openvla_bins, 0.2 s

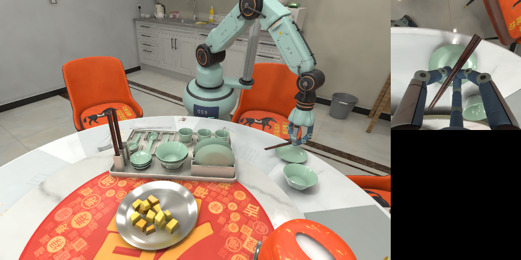R 408 48 885, 2 87 49, 32 45 -83, 7, tips 0 -18 147, 6 6 144, -5 6 144. Base. Camera 569, 2 -84 -54

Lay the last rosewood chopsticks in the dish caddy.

107 100 111 108 150 125 0 128 128 128 128 128 128 128 128 128 128 128 128
